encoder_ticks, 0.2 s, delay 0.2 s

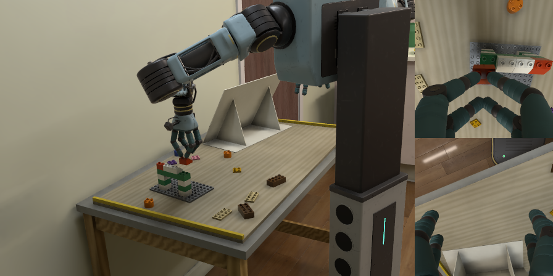R joints 71 82 -84 130 79 -81 -41, 352 -298 1048, 0 0 -100, 0 100 0, 112, tips 19 -66 131, 19 66 131, -19 66 131, -19 -66 131. L joints 45 60 -72 109 -117 77 65, 407 257 929, 0 0 -100, 96 28 0, 8, tips 19 12 130, 19 -12 131, -19 -6 128, -19 5 128. Torso joints 850. Base. Camera -807 1046 1465, 77 -55 -32, -60 -80 -7
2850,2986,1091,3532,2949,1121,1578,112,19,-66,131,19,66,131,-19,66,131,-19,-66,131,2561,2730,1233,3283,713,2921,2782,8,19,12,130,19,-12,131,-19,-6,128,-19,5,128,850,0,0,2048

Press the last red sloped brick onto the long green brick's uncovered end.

2850,2986,1090,3532,2949,1121,1578,112,19,-66,131,19,66,131,-19,66,131,-19,-66,131,2555,2731,1229,3252,714,2899,2726,0,19,-3,124,19,11,119,-19,8,121,-19,-9,120,850,0,0,2048
